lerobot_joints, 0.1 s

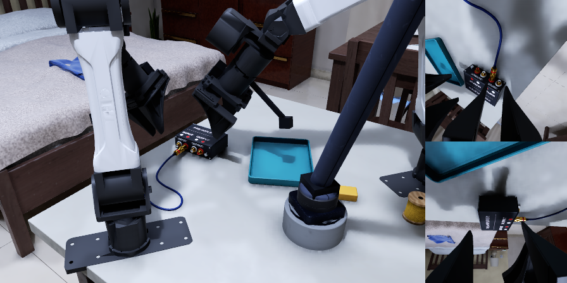R joints 64 13 106 26 101 4, 275 70 74, 43 43 -80, -80 59 -11, 75. L joints 4 6 112 66 56 -45, 298 216 74, -10 -55 -83, 70 55 -45, 26. Camera -409 287 442, 84 -23 -50, -28 -96 -1
{"right_j1.pos": 63.8, "right_j2.pos": 12.9, "right_j3.pos": 106.0, "right_j4.pos": 25.6, "right_j5.pos": 101.1, "right_j6.pos": 4.3, "right_grip.pos": 100, "left_j1.pos": 3.5, "left_j2.pos": 6.1, "left_j3.pos": 112.4, "left_j4.pos": 65.9, "left_j5.pos": 56.3, "left_j6.pos": -44.5, "left_grip.pos": 35}

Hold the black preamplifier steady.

{"right_j1.pos": 63.9, "right_j2.pos": 14.0, "right_j3.pos": 106.8, "right_j4.pos": 22.1, "right_j5.pos": 100.7, "right_j6.pos": 4.2, "right_grip.pos": 100, "left_j1.pos": 5.2, "left_j2.pos": 6.1, "left_j3.pos": 115.6, "left_j4.pos": 61.2, "left_j5.pos": 55.6, "left_j6.pos": -41.1, "left_grip.pos": 35}
